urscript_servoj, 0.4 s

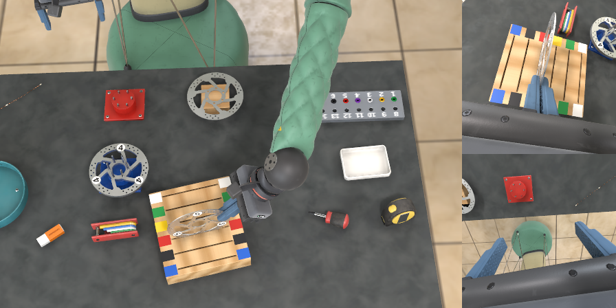R joints 104 58 -87 126 -76 97 -110, 599 -233 1083, 0 0 -100, 0 -100 0, 110. L joints 100 14 -124 48 -20 59 103, 1059 14 921, 1 -64 -77, -100 -5 3, 2. Torso joints 597. Camera 1709 -45 2391, -47 6 -88, 18 98 -3
servoj([1.8176, 1.0106, -1.5233, 2.2062, -1.3207, 1.6963, -1.9274]) # right
rq_move(0) # right
servoj([1.7386, 0.2404, -2.1683, 0.8363, -0.3431, 1.0359, 1.8008]) # left
rq_move(251) # left
set_torso([0.597])

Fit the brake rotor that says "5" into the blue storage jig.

servoj([1.8171, 1.0101, -1.5236, 2.2051, -1.3210, 1.6963, -1.9278]) # right
servoj([1.7651, 0.2634, -2.1433, 0.8950, -0.2743, 1.0701, 1.9550]) # left
rq_move(254) # left
